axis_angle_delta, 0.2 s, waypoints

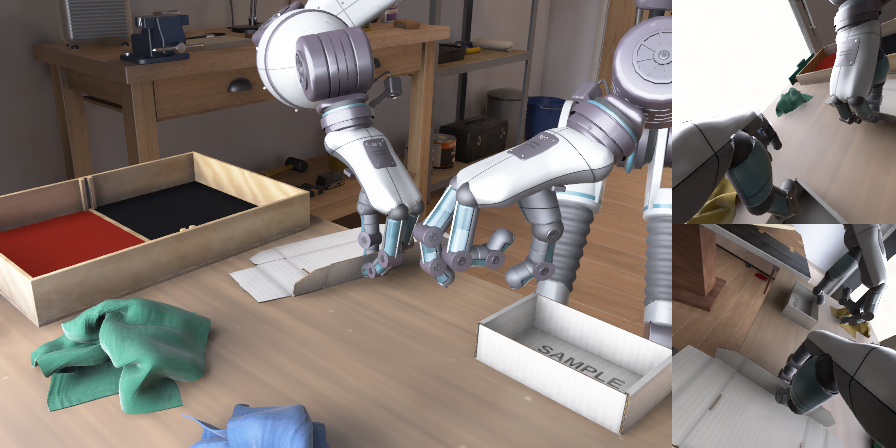R 499 -289 30, -9 -16 -98, 54 82 -18, 0, tips 22 48 153, 30 66 154, 5 66 154. L 633 -129 93, 8 -11 -99, -58 80 -14, 36, tips 23 -19 141, 23 -97 142, 8 -54 93. Camera 1245 -22 401, -85 -37 -38, -40 92 0

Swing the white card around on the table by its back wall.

right position: 2.0 1.6 0.1; rotation: 0.00 0.00 -1.00 5.4; thumb: 0.1 1.0 -0.3; index: -0.1 -0.7 -0.3; middle: 0.0 -0.4 -0.2
left position: 0.1 0.0 0.0; gripper: 3.5; thumb: 0.0 0.0 0.0; index: 0.0 0.0 0.0; middle: 0.0 -0.1 0.1
